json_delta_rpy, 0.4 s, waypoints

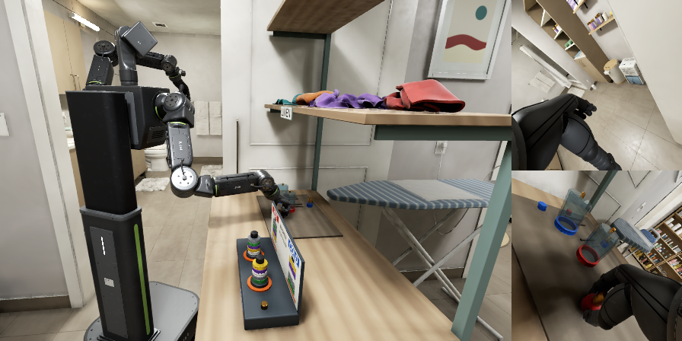R 170 -613 25, 0 0 -100, 75 -67 0, 21, tips 12 20 104, 20 54 106, 5 53 105, -8 34 54, -18 33 49. L 473 32 492, 0 0 -100, -100 0 0, 81, tips 13 10 103, 18 -89 104, 3 -90 105, -11 -90 102, -24 -88 86. Base. Camera -781 -802 493, 92 29 -27, 31 -95 2

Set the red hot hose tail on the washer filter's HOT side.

{"right": {"position": {"x": -15.1, "y": 11.2, "z": 27.5}, "rotation": {"roll": 0.1, "pitch": 0.1, "yaw": -6.5}, "grip": 0.06, "thumb": {"thumb_x": 2.1, "thumb_y": 17.5, "thumb_z": -4.1}, "index": {"index_x": -0.9, "index_y": -9.8, "index_z": -3.1}, "middle": {"middle_x": 0.0, "middle_y": -8.9, "middle_z": -3.2}, "ring": {"ring_x": 0.0, "ring_y": 0.0, "ring_z": -2.7}, "little": {"little_x": 0.2, "little_y": 0.0, "little_z": -2.5}}, "left": {"position": {"x": 0.0, "y": -0.1, "z": 0.0}, "rotation": {"roll": 0.0, "pitch": -0.1, "yaw": 0.0}}, "base": {"forward": -0.2, "left": 0.0, "turn_left": 0.0}}
